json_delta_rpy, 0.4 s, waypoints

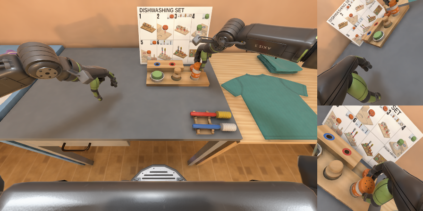R 616 -210 943, 1 0 -100, 99 11 1, 38, tips 14 19 124, 24 73 126, 6 70 125, -10 43 56, -22 42 51. L 425 214 954, 0 -1 -100, -90 43 0, 70, tips 15 -4 125, 23 -90 126, 6 -89 126, -10 -41 65, -22 -39 59. Base. Head 0 54. Camera 94 0 1312, 58 0 -81, 0 -100 0

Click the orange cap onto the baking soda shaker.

{"right": {"position": {"x": 0.0, "y": 0.0, "z": -8.0}, "rotation": {"roll": -0.3, "pitch": 0.4, "yaw": 0.1}, "grip": 0.24, "thumb": {"thumb_x": 4.8, "thumb_y": 33.7, "thumb_z": -10.9}, "index": {"index_x": -1.9, "index_y": -19.4, "index_z": -5.3}, "middle": {"middle_x": -0.6, "middle_y": -15.2, "middle_z": -5.5}, "ring": {"ring_x": -0.1, "ring_y": 0.2, "ring_z": -0.4}, "little": {"little_x": 0.6, "little_y": -0.9, "little_z": 0.8}}, "left": {"position": {"x": 0.4, "y": 0.0, "z": -0.5}, "thumb": {"thumb_x": 0.1, "thumb_y": -0.2, "thumb_z": 0.0}, "index": {"index_x": 0.4, "index_y": -0.5, "index_z": 0.0}, "middle": {"middle_x": 0.0, "middle_y": -0.6, "middle_z": 0.1}, "ring": {"ring_x": 0.0, "ring_y": 0.0, "ring_z": 0.1}, "little": {"little_x": 0.2, "little_y": -0.1, "little_z": 0.0}}, "head": {"pan": 0.1, "tilt": 0.0}}
